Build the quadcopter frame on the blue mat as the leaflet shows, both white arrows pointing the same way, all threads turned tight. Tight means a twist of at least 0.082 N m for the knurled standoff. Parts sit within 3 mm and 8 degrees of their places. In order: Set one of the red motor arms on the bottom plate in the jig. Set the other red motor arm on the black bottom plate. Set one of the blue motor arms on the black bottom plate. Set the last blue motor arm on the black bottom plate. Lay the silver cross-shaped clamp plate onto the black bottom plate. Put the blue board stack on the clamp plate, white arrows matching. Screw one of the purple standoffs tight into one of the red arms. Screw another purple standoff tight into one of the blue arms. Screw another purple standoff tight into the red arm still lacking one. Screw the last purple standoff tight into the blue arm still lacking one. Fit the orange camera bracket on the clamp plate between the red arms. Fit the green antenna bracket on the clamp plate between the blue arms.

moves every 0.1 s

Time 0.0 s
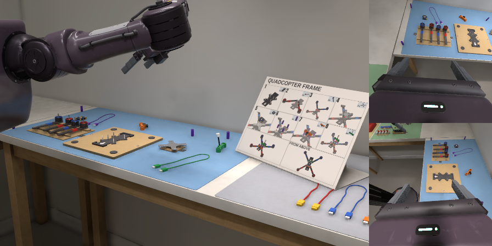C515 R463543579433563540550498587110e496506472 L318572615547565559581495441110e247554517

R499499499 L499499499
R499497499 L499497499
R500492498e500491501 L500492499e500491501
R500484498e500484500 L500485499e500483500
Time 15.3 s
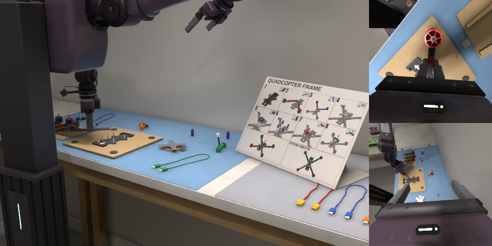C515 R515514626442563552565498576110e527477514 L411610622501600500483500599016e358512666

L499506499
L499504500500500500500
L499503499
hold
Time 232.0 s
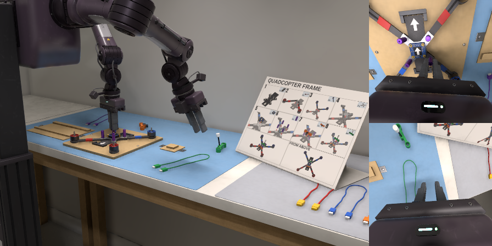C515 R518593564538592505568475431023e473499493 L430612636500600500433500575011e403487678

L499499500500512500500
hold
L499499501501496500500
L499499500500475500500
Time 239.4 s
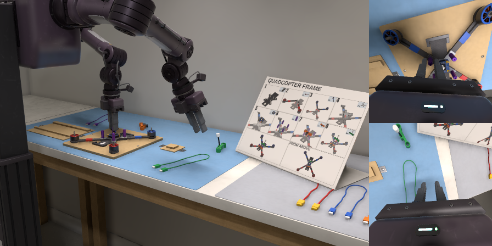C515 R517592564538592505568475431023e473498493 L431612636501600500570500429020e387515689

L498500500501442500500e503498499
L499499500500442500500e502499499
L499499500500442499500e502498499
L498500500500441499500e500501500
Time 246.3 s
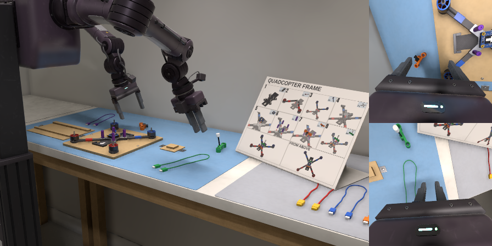C515 R517592564538592505568475431023e473499493 L447602661529595509427528437096e380494697

L510503523487457509500
L509504521488457510500
L508505520491459510500
L507508517494465510500
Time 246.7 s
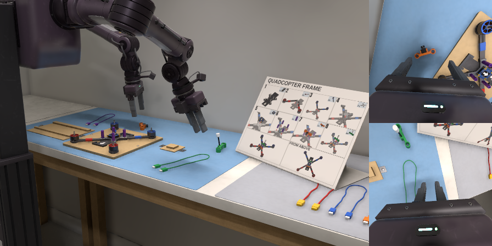C515 R518593564538592505568475431023e473499493 L452604672510599503488504401096e384501695

L505511514496473508500
L503514509498483505500
L500516505500491502500
L499513502500496501500
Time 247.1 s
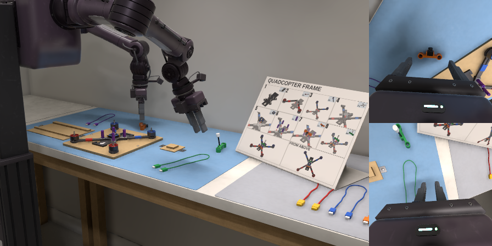C515 R518593564538592505568475431023e473499493 L455611677500600500518500402096e389507691

L499508501
hold
hold
hold
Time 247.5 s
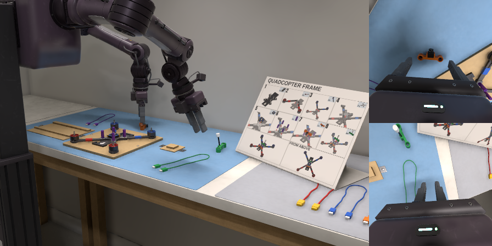C515 R518593564538592505568475431023e473499493 L455613677500600500519500402096e390508690

L498506500
L498512500501500499500
L498515499
L499513500
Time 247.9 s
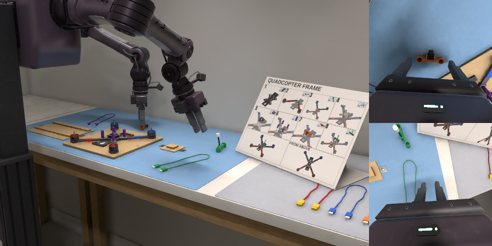C515 R518593564538592505568475431023e473499493 L454617677500600501518501402096e390511689

L498512500
L498510500
L498506500
hold
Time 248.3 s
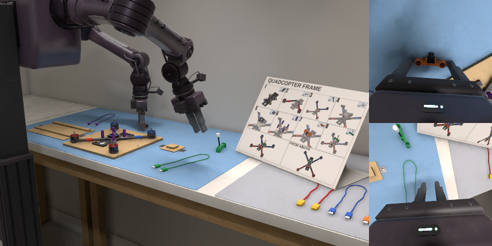C515 R518593564538592505568475431023e473499493 L454622677500600501518501402096e391513688

hold
L499499500500500500460
L499499500500500500460
L499499500500500500460
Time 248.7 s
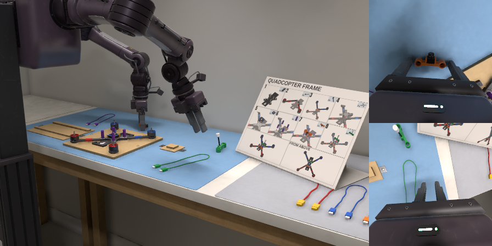C515 R518593564538592505568475431023e473499493 L454622677500600501518501402096e391513687

L498499500
L498499500500500500460
L498499500500500500460
L499499500500500500490
L499499500500500500490
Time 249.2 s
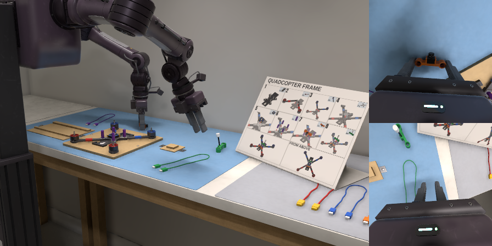C515 R518592564538592505568475431023e473499493 L454622677500600501518501402078e391513687

L498499500500500500490
hold
hold
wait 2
L499490499
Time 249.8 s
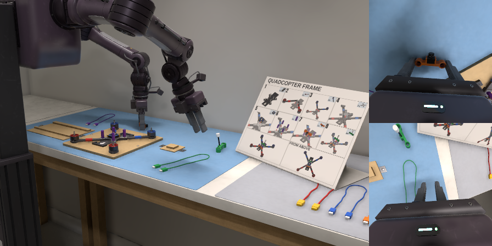C515 R518593564538592505568475431023e473499493 L454622677500600501518501402078e391513687

L499479499
L498470499500501500500
L497467496500504500500
L494471491500511500500e498479505
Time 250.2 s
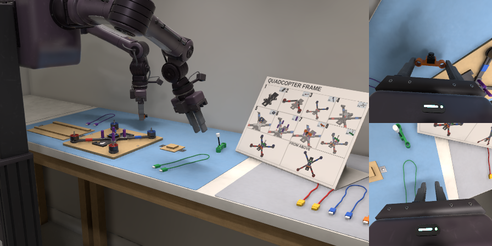C515 R517592564538592505568475431023e473499493 L454609676500600501514501401078e389507691

L491478484500518500500
L487487476500527500500
L484494470500536501500
L483497466500541501500
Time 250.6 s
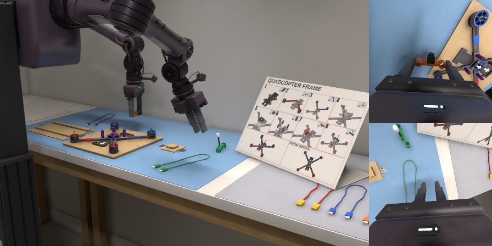C515 R517593564538592505568475431023e473498493 L449604664500600501468501405078e389500692

L481499463500544500500
L480500462499545500500
L480500462500545501500
L481500463500545501500
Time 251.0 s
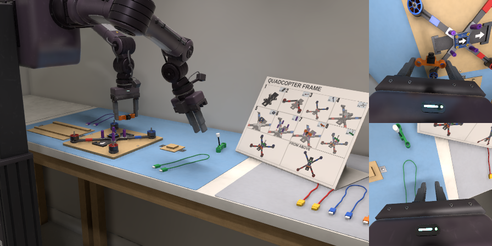C515 R517592564538592505568475431023e473498493 L442604650501600501420501440078e392496689

L481500462500545501500
L481499462500545500500e517489484
L481499462500545500500e519490480
L482500465500543501500e518492480
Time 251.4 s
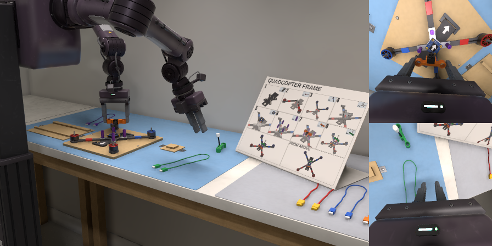C515 R518593564538592505568475431023e473499493 L434604630501600501401500514078e400492683

L483500467500540501500e518495478
L486501473500532501500e515495481
L489503480499523500500
L493504489499513500500
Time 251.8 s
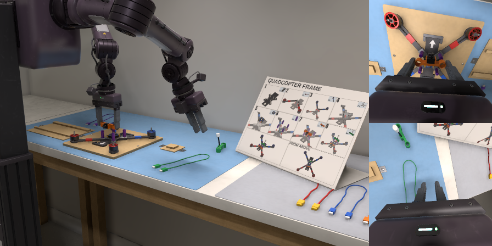C515 R518593564538592505568475431023e473499493 L429605620500600500416500555078e406490675

L496505496500506500500
L498505499
L499503500
hold
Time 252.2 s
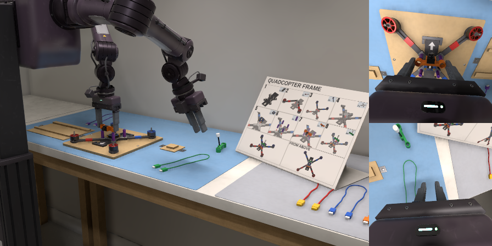C515 R518593564538592505568475431023e474499493 L428607619500600500418500557078e407491674

hold
hold
L498501499
L497503500500501499500
L497504500
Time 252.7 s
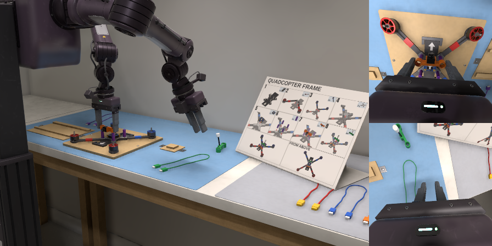C515 R518593564538592505568475431023e473499493 L428608619501600501418500558078e408491673

L497505500
L498507500
L499509500
L499511500
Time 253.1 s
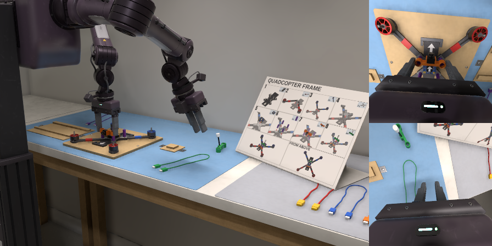C515 R517593564538592505568475431023e473499493 L428612619501600501418500558078e408494673

L499512500
L498512500
L499510500
L499506500
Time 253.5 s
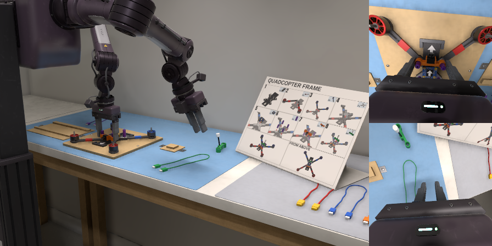C515 R518592564538592505568475431023e473499493 L428616619501600500418501558078e409497672

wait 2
L498501500500500500500
hold
R499499501500501500540 L498501500500500500512
R502501507502506502540
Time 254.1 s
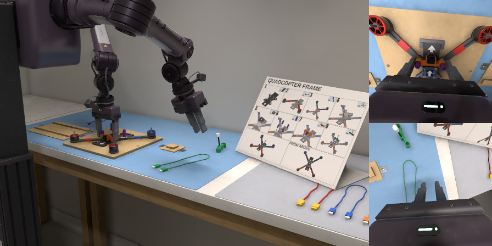C515 R518593564538592505568475431023e474499493 L428616619501600500418501558078e408497672

R507504515505513505540 L498500500
R514507527507522508540 L498492500
R519510537509531511540 L499482501500499500500
R522512544509538513540 L498475506500496500500
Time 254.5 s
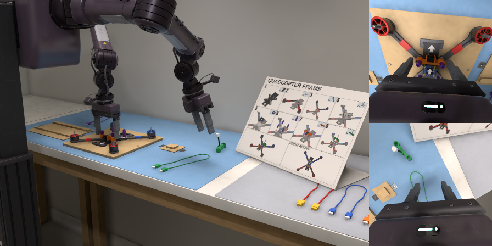C515 R523596575528596503544490411063e488497507 L428613619501600500418501557090e408495673

R523513547508542514532e542494566 L495474511501493500500
R523512548506542514500 L490480522502485500500
R521511544504540513500 L486487533503477499500
R515513535502532510500 L482491546504468498500
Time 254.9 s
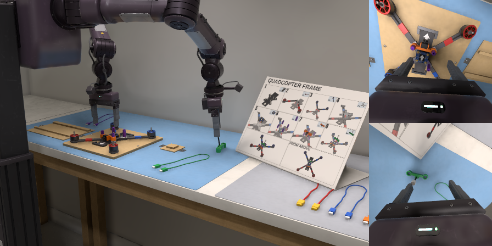C515 R533602593510600501491502400095e502497536 L425605626501600502409500542090e401489681

R511516524501523506500 L478493557505461497500
R506519514501514503500 L476493561505457496500
R502519506500507502500 L475493562505456496500
R500514501 L474493562505456495500e442502532
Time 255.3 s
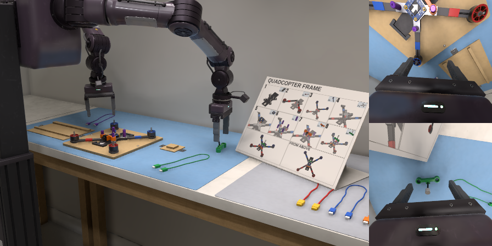C515 R537611603500600500460500408095e503502549 L414601655501599511403504475090e381486696

R500508500 L472493561505456493500e431513530
R499503499 L466494559505455492500e426515523
L460494557505455491500
L455493552506455490500
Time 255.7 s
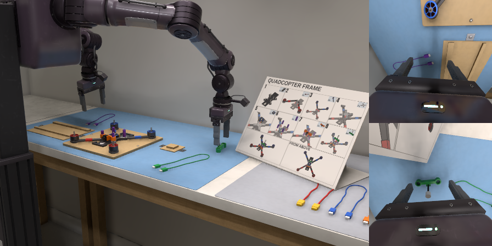C515 R537613603499600500460500408095e503503550 L402599678502598519435515426090e349490705

L452493548506455490500
L449493543505457489500
L446494540505458488500
L445494538505458487500
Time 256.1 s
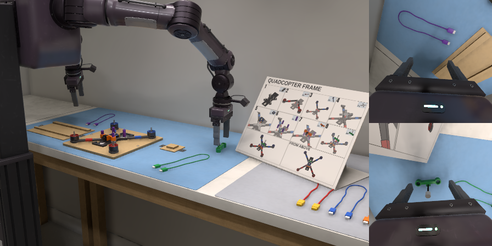C515 R537613603500600500460500408095e503504550 L378595700502596529507529405090e312493697

L447494537504460486500
L452495533504464487500
L457495530504468488500e459510456
L468496523503476491500
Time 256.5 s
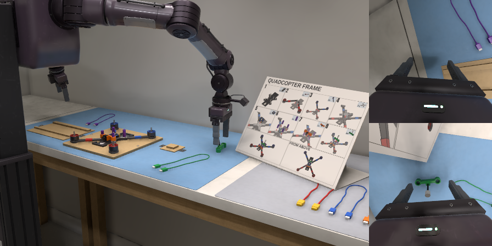C515 R537613603500600500460500408095e503504550 L356593715503593536562527426090e286500674

L479497514502484495500
L490498507502492497500
L497499502501498499500
L499499499
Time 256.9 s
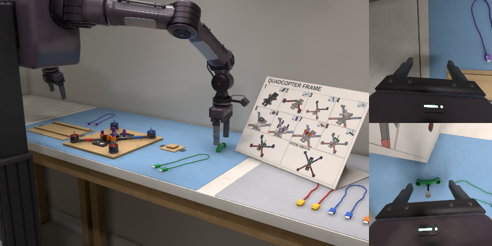C515 R537613603500600500460500408095e503504550 L350592719502592539574525437090e282500668

hold
hold
hold
L500500498
L501500498
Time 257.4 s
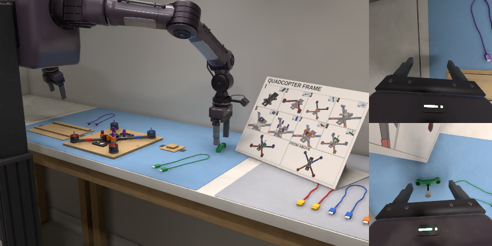C515 R537613603500600500460500408095e503504550 L351592719502592539573525437090e282500668

hold
hold
hold
R500505502
R500510505501499499500 L499499499
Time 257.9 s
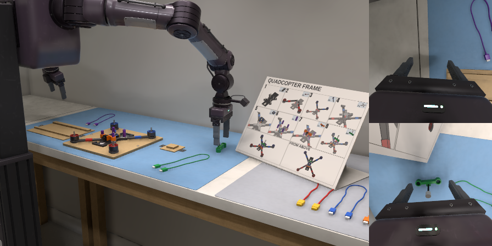C515 R537614604500600500460500408095e503504551 L351592719502592539573525437090e282500669

R500513505
R499514502
R499512501
R499510499
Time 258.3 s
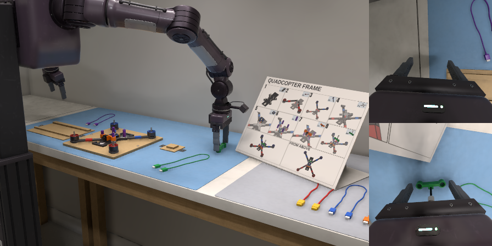C515 R537620606500600501461501408095e503507554 L351592719502592539573525437090e282500669

hold
R500501499
hold
R499500499500500500460
R499499499500500500460
R499499499500500500460
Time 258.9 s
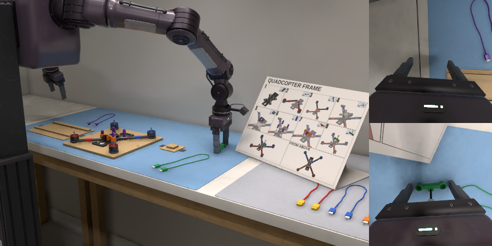C515 R537622606500600501461501408095e503508555 L351592719502592539573525437090e282500669

hold
hold
R499499499500500500460
R499499499500500500490
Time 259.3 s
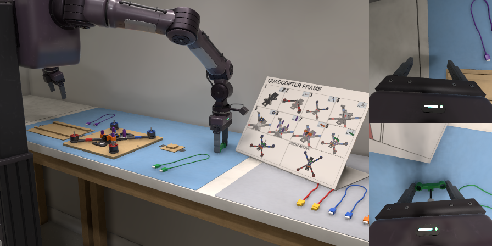C515 R537622606500600500461501408078e503508555 L351592719502592539573525437090e282500669

R500499499500500500490
R500500499500500500490
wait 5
R499491499
R499481499
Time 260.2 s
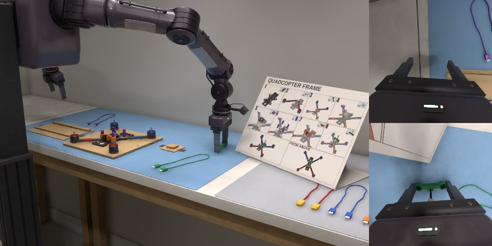C515 R537621605500600500461500408078e503508554 L351592719502592539573525437090e282500669

R498470500500501500500
R495466500500502500500
R488469502500505500500e501484491
R480477504500510500500
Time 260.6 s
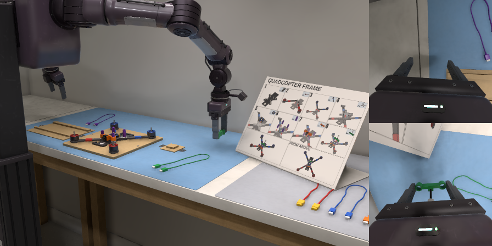C515 R536609606501600501459501409078e503501549 L351592719502592539573525437090e282500669

R468487508500516501500
R457495512500522501500
R447498514500527500500
R442499516500530500500
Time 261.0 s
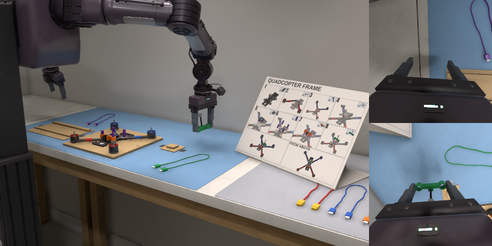C515 R517604611501600500431501427078e503501545 L351592719502592539573525437090e282500669

R439500516500531501500e501506511
R438500517500531501500
R439499517500532500500
R439500517501532500500
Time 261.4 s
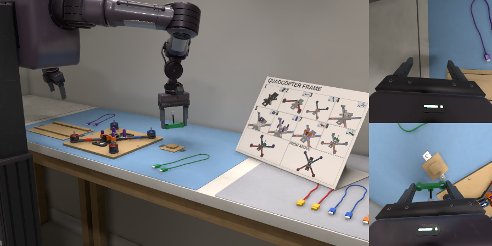C515 R490604618501600500406501467078e503505552 L351592719502592539573525437090e282501669

R439500516501532501500
R439500516500532501500e496512537
R439500517500531501500e494504547
R440500517500531501500e491498552
